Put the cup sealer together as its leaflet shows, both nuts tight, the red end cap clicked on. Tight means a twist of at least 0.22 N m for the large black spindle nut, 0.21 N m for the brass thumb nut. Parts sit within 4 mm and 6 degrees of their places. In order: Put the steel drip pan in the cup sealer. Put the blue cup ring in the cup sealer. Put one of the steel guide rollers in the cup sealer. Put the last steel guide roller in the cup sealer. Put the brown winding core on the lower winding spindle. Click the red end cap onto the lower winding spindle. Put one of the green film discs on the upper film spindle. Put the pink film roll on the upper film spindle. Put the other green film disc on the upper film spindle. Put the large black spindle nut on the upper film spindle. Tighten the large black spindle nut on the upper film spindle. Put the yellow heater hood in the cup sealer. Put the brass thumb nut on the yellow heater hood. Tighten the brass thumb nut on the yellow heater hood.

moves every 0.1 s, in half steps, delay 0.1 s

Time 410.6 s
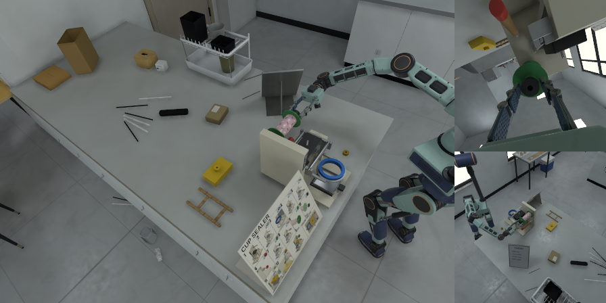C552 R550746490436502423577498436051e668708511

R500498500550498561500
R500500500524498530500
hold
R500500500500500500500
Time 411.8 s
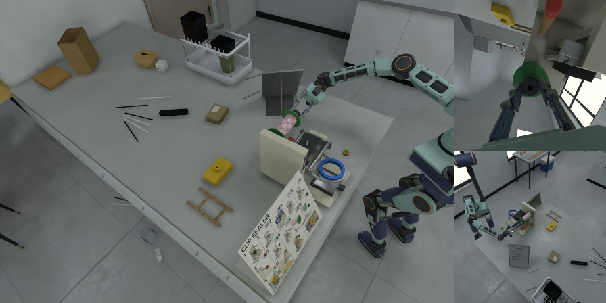C552 R550746490436502423568549445041e670711513

R500500498437502424500
R500500498429504417500
R500500498429506415500
R500500498429506415500
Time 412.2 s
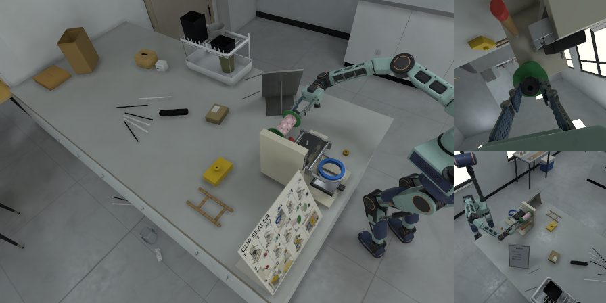C552 R550746490437502423575478438041e667709511

R500500498429506415500
R500500498429504415500
R500500500431504413500
R500500498431504413500
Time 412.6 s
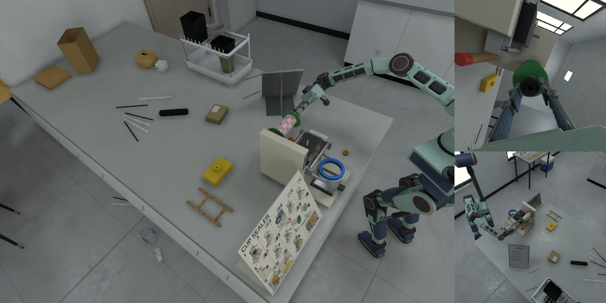C552 R550747490436501423537413468041e665706509

R500500498431504415500
R500500498431504413500
R500500498431502415500
R500500498429502415500
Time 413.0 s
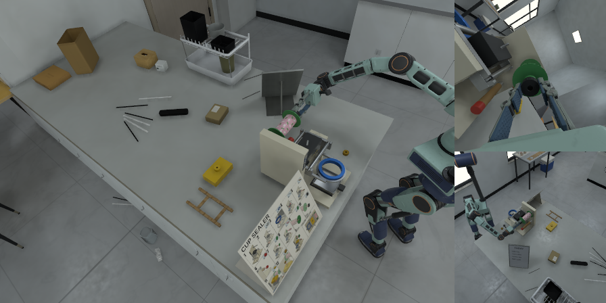C552 R550746490436502423475405519041e663703507

R500500498429504415500
R500500498429504415500
R500500498429504417500
R500500498429504417500
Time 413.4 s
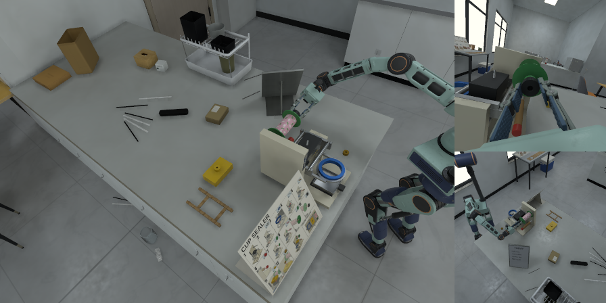C552 R550746490436503423429459557041e660701505

R500500498427504415500
R500500498429504415500
R500500498431506415500
R502500498429506415500
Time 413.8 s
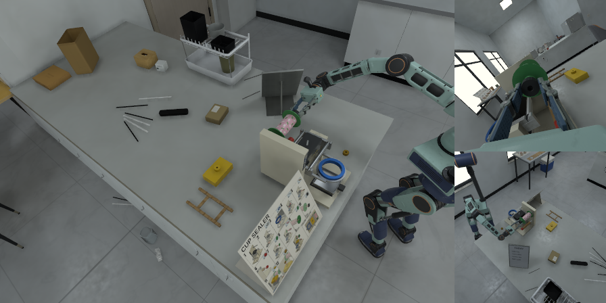C552 R550746490437502422430541558040e658701503

R502500498431506417500
R502500498431504415500
R502500498431504413500e491486489
R502500498433504416500
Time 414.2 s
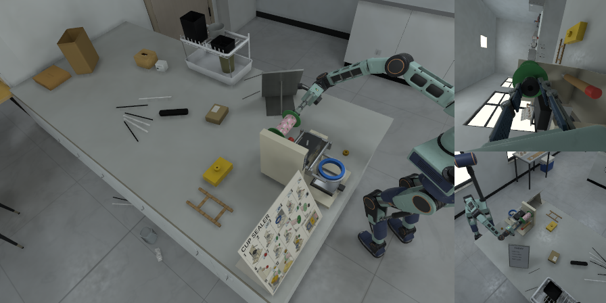C552 R550747490436501423477595521040e657700502

R502500498448502435500
R502500498476500468500
hold
hold
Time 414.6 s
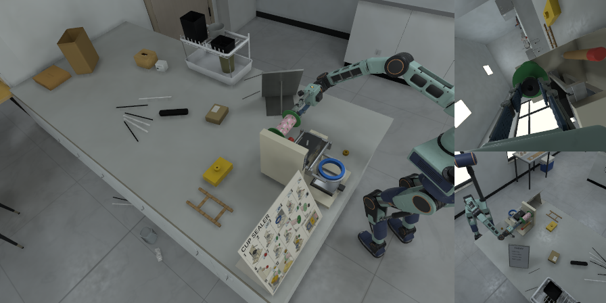C552 R550747490436502423514598490040e656698501

R502500498500500500510
hold
hold
hold
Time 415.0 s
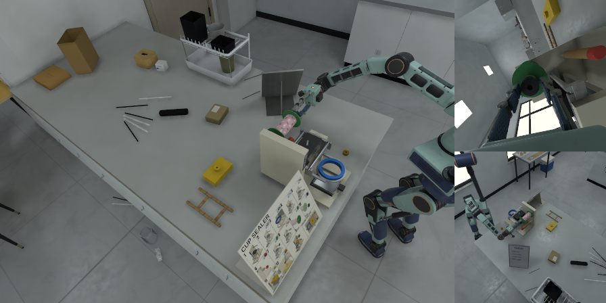C552 R550747489436502423515598490051e656698501

R500500502506498506500
R500500500530498534500
R500500500556498566500
R500498500567498580500
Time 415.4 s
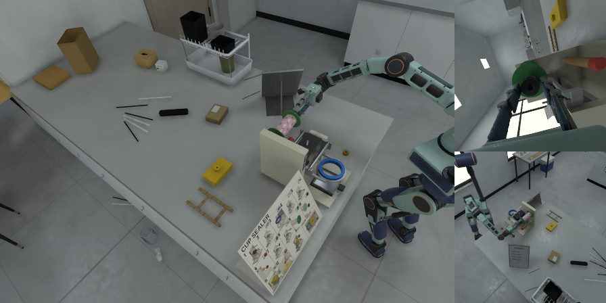C552 R550747489436502423497600506051e656698501

R500500500569498585500
R500502500571496585500
R500500502571496583500e502502502
R500500500569498583500
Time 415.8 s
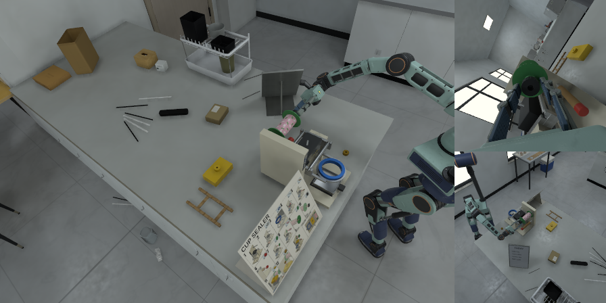C552 R550747490436502423441563551051e658699503

R500500498569498583500
R500500500571496585500
R500500502569496585500
R500500500569498583500
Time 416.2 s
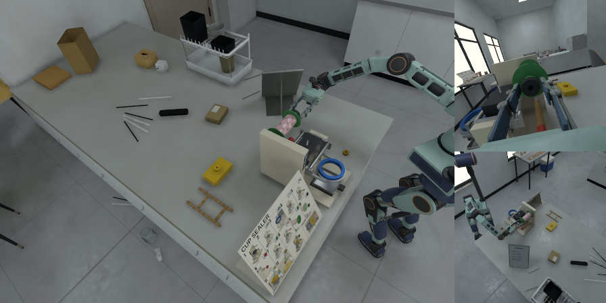C552 R550746489436502423424486563051e659700504

R500500500569498583500
R500500500571496583500
R500502502571496583500
R500500500569496583500
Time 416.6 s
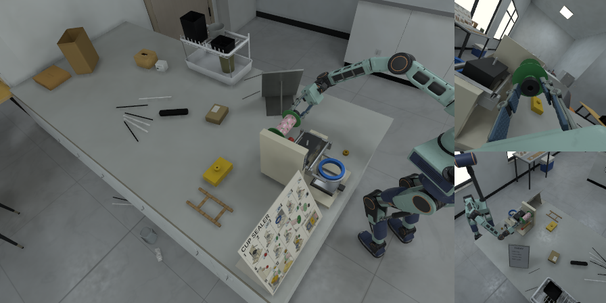C552 R550747490436503423449424540051e661702506

R500498498569498585500
R500500500569498583500
R502500500569496583500e506510506
R500500502569496583500
